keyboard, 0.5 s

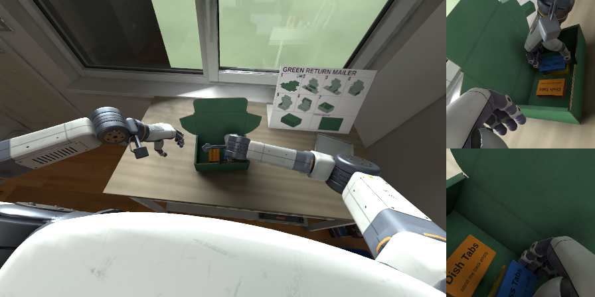R 26 595 367, -1 100 -1, -3 0 100, 70, tips 15 4 124, 21 89 125, 4 90 125, -13 89 121, -28 87 109. L -192 481 311, 0 100 0, -74 0 -67, 52, tips 15 -13 124, 21 -80 125, 4 -80 126, -12 -81 121, -27 -83 109. Base. Head 10 57. Camera 1375, 0 84 54, 100 0 0

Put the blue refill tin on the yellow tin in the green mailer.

R> f10 z11 thumb 0 -24 1 index 0 16 0 middle 0 10 0 ring -1 9 0 little 1 2 0
